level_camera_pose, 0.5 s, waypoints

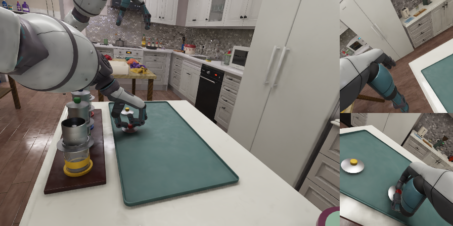R -112 336 611, 0 100 0, 94 0 35, 3, tips 24 40 133, 27 73 135, 8 54 89. L -183 -31 993, 0 100 0, -92 0 -38, 119, tips 22 14 152, 30 -130 154, 6 -130 154. Camera 353, 4 39 92, 99 -11 0
R472584403500600500594500535003t500500500i500500500m500500500 L454492498500600500408500462119t500500500i500500500m500500500

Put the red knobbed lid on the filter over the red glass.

R469571404500600500594500534000t500504498i500496498m500500492
